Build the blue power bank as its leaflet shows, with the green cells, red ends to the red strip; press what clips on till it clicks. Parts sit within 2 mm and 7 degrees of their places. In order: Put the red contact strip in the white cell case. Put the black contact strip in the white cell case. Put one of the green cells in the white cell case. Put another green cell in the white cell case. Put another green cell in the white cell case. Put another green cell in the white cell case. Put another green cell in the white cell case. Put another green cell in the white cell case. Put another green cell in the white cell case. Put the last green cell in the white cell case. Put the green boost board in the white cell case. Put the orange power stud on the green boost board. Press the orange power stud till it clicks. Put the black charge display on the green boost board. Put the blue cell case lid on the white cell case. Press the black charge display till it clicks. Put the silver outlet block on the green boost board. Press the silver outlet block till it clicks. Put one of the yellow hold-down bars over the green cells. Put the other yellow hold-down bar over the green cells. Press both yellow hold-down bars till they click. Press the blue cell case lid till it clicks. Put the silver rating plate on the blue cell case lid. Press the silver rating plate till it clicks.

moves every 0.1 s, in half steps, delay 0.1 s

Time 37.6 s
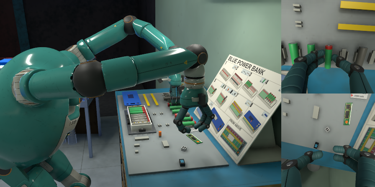C518 R540595439501600499590499543023t500479630i512519631m488519631e469543410 L539610548500600500487500599015t500517646i512485648m488485648e488524594

L500502500t500492497i500506497m500506497
Lt500489495i500508496m500509496
L500496500498510499500m500508497
L498484499498526499500i500508497m500508497
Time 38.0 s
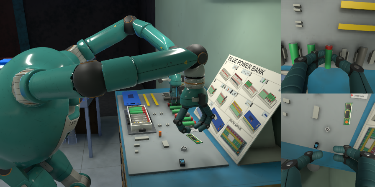C518 R540595439501600499590499543023t500479630i512519631m488519631e469543410 L539610548500600500489500599013t500516645i512486646m488486646e488524594

L493476493496552500500
L481472485493582500500
L469474475492600502500
L456476465491604503500
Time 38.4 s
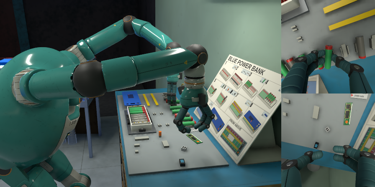C518 R540595439501600499590499543023t500479630i512519631m488519631e469543410 L535605544499600496543504590013t500516645i512486646m488486646e487524599

L445480455491606506500e503504499
L440484449493606507500e504500486
L434486443495606508500
L429488440496606509500
